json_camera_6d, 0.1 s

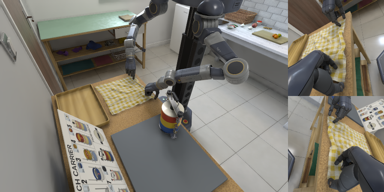R -83 -155 1165, -3 73 68, 10 68 -72, 25, tips 15 19 124, 15 74 125, 6 44 74, -10 40 66, -21 39 59. L 50 0 1006, -2 72 69, 85 38 -37, 25, tips 15 -19 124, 15 -74 125, 6 -44 74, -10 -41 66, -22 -39 60. Base. Camera 707, 2 -72 -69
{"right": {"position": [-0.083, -0.155, 1.165], "rotation": [0.994, -0.053, 0.093, 0.104, 0.683, -0.723], "gripper": 0.025, "thumb": [0.015, 0.019, 0.124], "index": [0.015, 0.074, 0.125], "middle": [0.006, 0.044, 0.074], "ring": [-0.010, 0.040, 0.066], "little": [-0.021, 0.039, 0.059]}, "left": {"position": [0.050, 0.000, 1.006], "rotation": [0.526, -0.582, 0.621, 0.850, 0.378, -0.366], "gripper": 0.025, "thumb": [0.015, -0.019, 0.124], "index": [0.015, -0.074, 0.125], "middle": [0.006, -0.044, 0.074], "ring": [-0.010, -0.041, 0.066], "little": [-0.022, -0.039, 0.060]}, "base": [0.000, 0.000, 0.000]}

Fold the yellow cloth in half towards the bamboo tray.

{"right": {"position": [-0.084, -0.152, 1.168], "rotation": [0.994, -0.054, 0.092, 0.104, 0.685, -0.721], "gripper": 0.024, "thumb": [0.016, 0.020, 0.124], "index": [0.015, 0.074, 0.125], "middle": [0.006, 0.044, 0.075], "ring": [-0.010, 0.040, 0.066], "little": [-0.021, 0.039, 0.059]}, "left": {"position": [0.052, 0.003, 1.008], "rotation": [0.526, -0.583, 0.619, 0.850, 0.374, -0.371], "gripper": 0.024, "thumb": [0.015, -0.020, 0.124], "index": [0.015, -0.074, 0.126], "middle": [0.006, -0.044, 0.074], "ring": [-0.010, -0.041, 0.066], "little": [-0.021, -0.039, 0.060]}, "base": [0.000, 0.000, 0.000]}
